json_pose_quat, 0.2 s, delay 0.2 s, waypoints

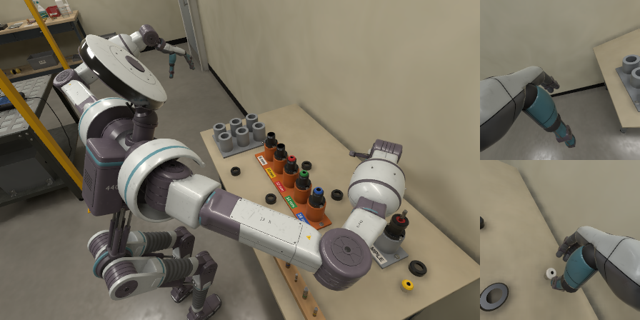R 805 -483 81, 0 0 -100, 94 34 0, 52, tips 21 22 153, 34 94 155, 9 94 155. L 603 587 330, 0 0 -100, -100 0 0, 119, tips 22 14 152, 30 -130 154, 6 -130 154. Camera -47 -740 916, 44 59 -68, 74 -66 -10
{"right": {"position": [0.805, -0.483, 0.081], "rotation": [0.001, 0.574, 0.819, 0.000], "gripper": 0.052, "thumb": [0.021, 0.022, 0.153], "index": [0.034, 0.094, 0.155], "middle": [0.009, 0.094, 0.155]}, "left": {"position": [0.603, 0.587, 0.330], "rotation": [0.000, 0.707, -0.707, 0.000], "gripper": 0.119, "thumb": [0.022, 0.014, 0.152], "index": [0.030, -0.130, 0.154], "middle": [0.006, -0.130, 0.154]}}

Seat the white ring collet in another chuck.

{"right": {"position": [0.805, -0.485, 0.034], "gripper": 0.039, "thumb": [0.021, 0.030, 0.153], "index": [0.034, 0.089, 0.155], "middle": [0.009, 0.089, 0.155]}}
